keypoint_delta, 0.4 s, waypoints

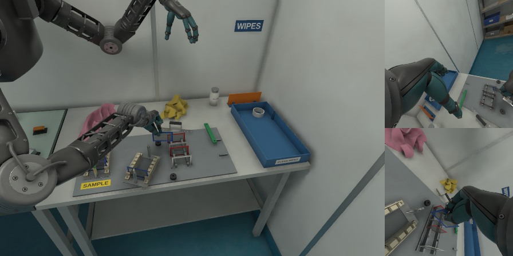R -111 616 717, 42 90 8, -7 -6 100, 0, tips 15 42 124, 24 53 125, 6 54 125, -10 41 59. L -37 297 917, 4 99 -14, -87 10 49, 96, tips 15 12 123, 21 -106 124, 4 -106 125, -13 -107 122. Base. Camera 1568, 3 63 77, 100 -5 0

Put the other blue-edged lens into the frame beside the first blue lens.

R438509439496501477505500485t501507497i499496498m500496498r500500500 L500500500500500500500500500 B500500500
